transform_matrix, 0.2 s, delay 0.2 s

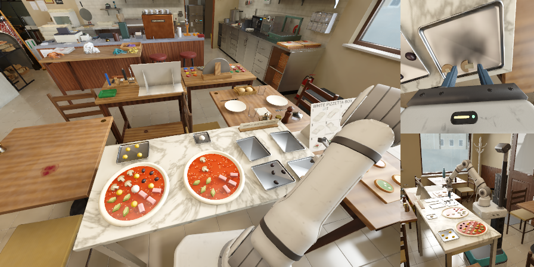R 370 -454 894, 0 0 -100, -2 -100 0, 48. Base. Camera 7 143 1535, 74 -7 -67, -9 -100 0
matrix: 1.000 -0.015 -0.004 0.370 -0.015 -1.000 -0.004 -0.454 -0.004 0.004 -1.000 0.894; gripper: 0.048
base: 0.000 0.000 0.000

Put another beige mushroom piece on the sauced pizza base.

matrix: 1.000 -0.002 -0.004 0.369 -0.002 -1.000 -0.004 -0.453 -0.004 0.004 -1.000 0.892; gripper: 0.042
